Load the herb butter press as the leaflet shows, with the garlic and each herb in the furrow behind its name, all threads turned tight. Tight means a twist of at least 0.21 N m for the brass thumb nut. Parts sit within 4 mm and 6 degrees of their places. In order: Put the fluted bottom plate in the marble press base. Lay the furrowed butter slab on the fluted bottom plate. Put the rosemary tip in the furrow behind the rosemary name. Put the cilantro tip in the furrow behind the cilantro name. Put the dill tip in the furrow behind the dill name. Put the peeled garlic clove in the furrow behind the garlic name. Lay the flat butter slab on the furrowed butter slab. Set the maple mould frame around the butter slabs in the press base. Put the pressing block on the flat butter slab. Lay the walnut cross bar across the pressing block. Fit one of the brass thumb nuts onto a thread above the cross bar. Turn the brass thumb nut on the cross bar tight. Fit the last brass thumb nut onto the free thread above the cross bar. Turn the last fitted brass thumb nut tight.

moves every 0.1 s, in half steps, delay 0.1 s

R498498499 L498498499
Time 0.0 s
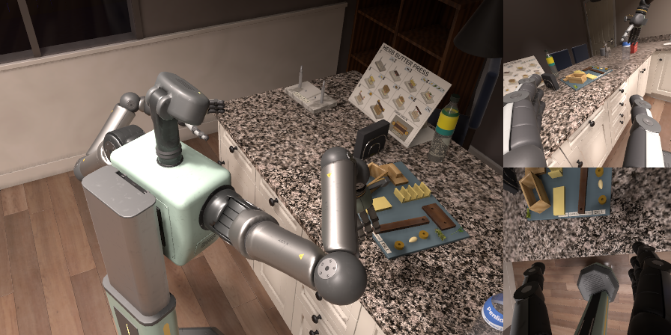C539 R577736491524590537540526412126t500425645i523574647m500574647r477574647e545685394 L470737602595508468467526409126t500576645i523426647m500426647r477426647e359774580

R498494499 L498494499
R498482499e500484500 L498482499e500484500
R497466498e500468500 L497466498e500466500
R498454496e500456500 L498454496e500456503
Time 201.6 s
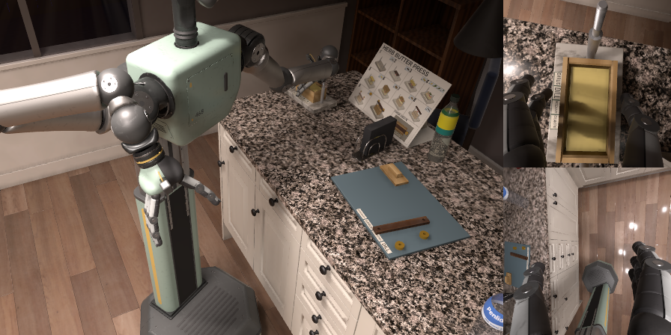C539 R467685433539590480416526452126t500425645i523574647m500574647r477574647e366634456 L572781745476588540585499552114t500567648i523411639m500435649r477413640e530725659

Lt500506497i500491493m500493498r500491493
Lt500504498r500495496
L498494499t500501499m500501500
L496478500500502493500t500496500m500506500
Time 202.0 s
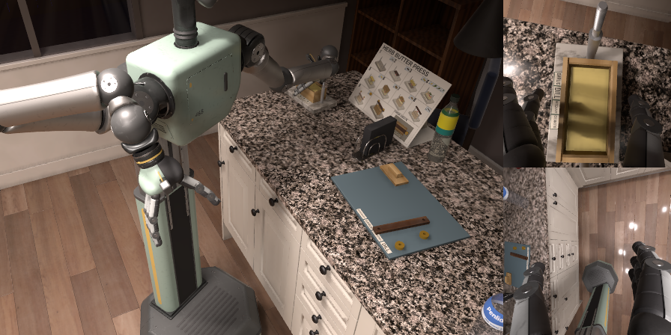C539 R467685433539590480416526452126t500425645i523574647m500574647r477574647e366634456 L572781745476588541585499552126t500575645i523398629m500427647r477398630e530725659

L496456500500504481500t500492500m500509500
L494430498500506469500t500490500m500510500
L494404498500510462500t500490499m500510499
L493394489501518461500t500491500m500510500
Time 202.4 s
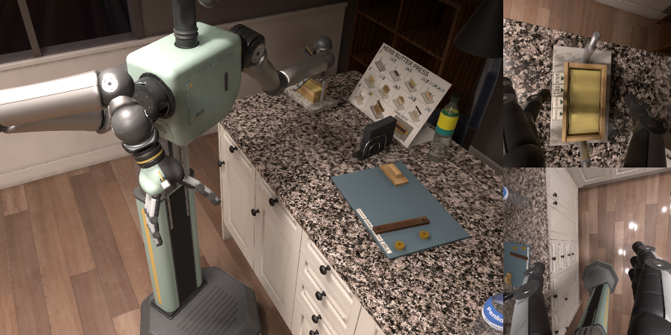C539 R467685434539590480416526452126t500425645i523574647m500574647r477574647e366634456 L572769745493591541586484548110t500566645i523397629m500438647r477397629e525729658

L495398473502526466500t500493500m500510500
L500416448506540480500t500494500m500511500
L505438425512554496500t500494500m500511500e465540459
L509458411516560508500t500493500m500511500e460540455
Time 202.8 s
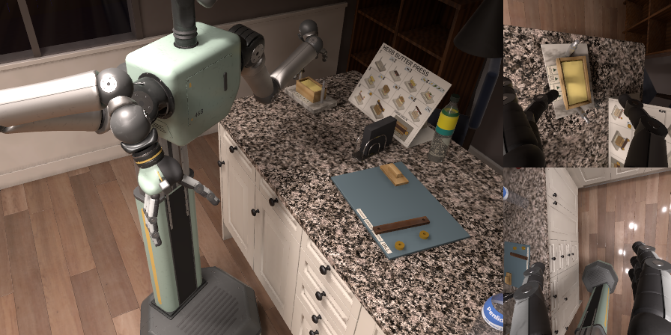C539 R466685433539590480416526452126t500425645i523574647m500574647r477574647e366634456 L573748734524588542592465520086t500556646i523397629m500452647r477397629e515737651

L512472406518560516500t500492499m500511500e458532462
L514480407519560519500t500491499m500512500
L514484407519560519500t500491500m500512500
L515484405520560520500t500491500m500512500
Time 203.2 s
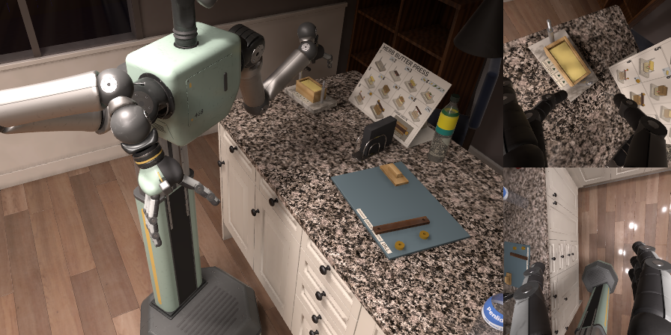C539 R466685433539590480416526452126t500425645i523574647m500574647r477574647e366634456 L575743716531585542595476478067t500549645i523397629m500464647r477397629e508742645

L517486406520560520500t500491500m500505500
L519488403520560520500t500491500m500505500
L523490401519558519500t500490500m500504500
L525492400518558521500t500489500
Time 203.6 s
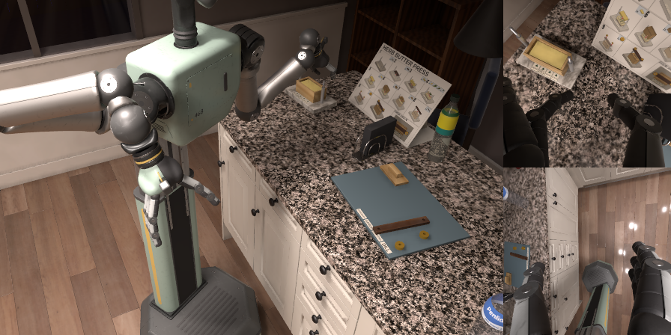C539 R466685433539590480416526452126t500425645i523574647m500574647r477574647e366634456 L579740695536584540577497436049t500539645i523397629m500473647r477397629e500746639

L530496401518558521500t500489500
L534498398519560519500t500493499i500502501m500512497r500501501
L535500399517560518500t500499500i500500499m500501500r500500499
L536504398514558519500t500498500i500499499m500498500
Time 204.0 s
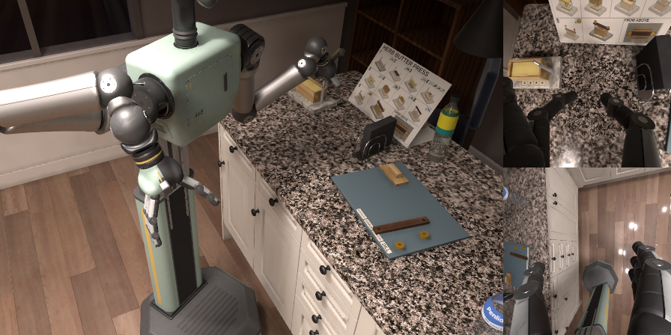C539 R466685433539590480416526452126t500425645i523574647m500574647r477574647e366634456 L586739672540584535541518411031t500529645i523399630m500480646r477398630e497747638

L540506400514556516500t500497500
L542508399514558516500t500497500r500498498
L545510403512556515500r500498498
L548514405509554515500
